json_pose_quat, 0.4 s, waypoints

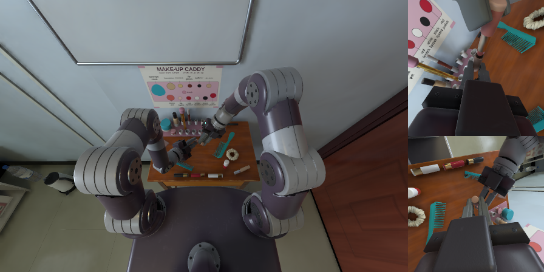R 377 6 933, -21 51 -84, 9 86 50, 14. L 424 55 855, 74 -56 -36, -61 -36 -70, 15. Base. Head 0 57. Camera 12 0 1551, 54 0 -84, 0 -100 0
{"right": {"position": [0.377, 0.006, 0.933], "rotation": [0.112, -0.015, -0.958, -0.262], "gripper": 0.014}, "left": {"position": [0.424, 0.055, 0.855], "rotation": [0.058, -0.603, 0.563, -0.562], "gripper": 0.015}, "base": [0.000, 0.000, 0.000], "head": [0.001, 0.998]}

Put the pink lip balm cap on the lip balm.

{"right": {"gripper": 0.000}, "left": {"position": [0.418, 0.051, 0.862], "gripper": 0.000}, "head": [0.003, 0.997]}
